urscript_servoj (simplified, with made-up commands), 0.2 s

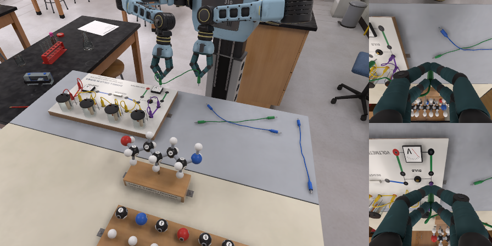R joints 91 48 -94 123 73 -79 -25, 451 -122 1013, 30 6 -95, -20 98 0, 0, tips 19 -4 131, 19 7 131, -19 9 132, -19 -8 132. L joints 113 26 -106 121 -92 80 -164, 407 48 1053, 30 7 -95, -20 98 1, 0, tips 19 6 130, 19 -5 131, -19 -9 132, -19 8 131. Torso joints 749. Base. Camera 1181 385 1585, -63 -33 -70, -48 88 2
right: servoj([1.5915, 0.8356, -1.6364, 2.1398, 1.2737, -1.3837, -0.4396])
right: rq_move(255)
right: set_thumb([0.019, -0.004, 0.131])
right: set_index([0.019, 0.007, 0.131])
right: set_middle([-0.019, 0.009, 0.132])
right: set_ring([-0.019, -0.008, 0.132])
left: servoj([1.9801, 0.4465, -1.8432, 2.1053, -1.6018, 1.3950, -2.8678])
left: rq_move(255)
left: set_thumb([0.019, 0.006, 0.130])
left: set_index([0.019, -0.005, 0.131])
left: set_middle([-0.019, -0.009, 0.132])
left: set_ring([-0.019, 0.008, 0.131])
set_torso([0.749])
set_base([0.000, 0.000, 0.0000])

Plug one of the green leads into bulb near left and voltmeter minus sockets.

right: servoj([1.4882, 0.8263, -1.7104, 2.1210, 1.1268, -1.2954, -0.4086])
right: set_thumb([0.019, 0.008, 0.125])
right: set_index([0.019, -0.013, 0.121])
right: set_middle([-0.019, -0.013, 0.121])
right: set_ring([-0.019, 0.013, 0.121])
left: servoj([1.9681, 0.4287, -1.8493, 2.0964, -1.6165, 1.3849, -2.8556])
left: set_thumb([0.019, -0.007, 0.125])
left: set_index([0.019, 0.014, 0.120])
left: set_middle([-0.019, 0.013, 0.120])
left: set_ring([-0.019, -0.013, 0.121])
set_base([0.000, 0.000, 0.0002])
